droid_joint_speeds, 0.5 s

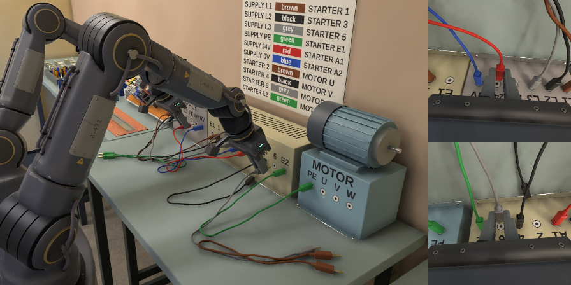R joints -28 34 -24 91 -20 31 21, 608 -157 79, 50 0 -87, 0 100 0, 12. L joints -10 29 -12 91 -24 31 13, 609 239 79, 50 0 -86, 0 100 0, 12. Torso joints 435. Base. Camera 6 -831 526, 52 76 -39, 83 -56 0

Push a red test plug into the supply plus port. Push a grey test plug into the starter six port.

[0.00, 0.00, 0.00, 0.00, 0.00, 0.00, 0.00, 1.00, -0.01, 0.01, 0.00, 0.00, 0.00, 0.00, 0.01, 1.00, 0.000, 0.000, 0.000, 0.000]
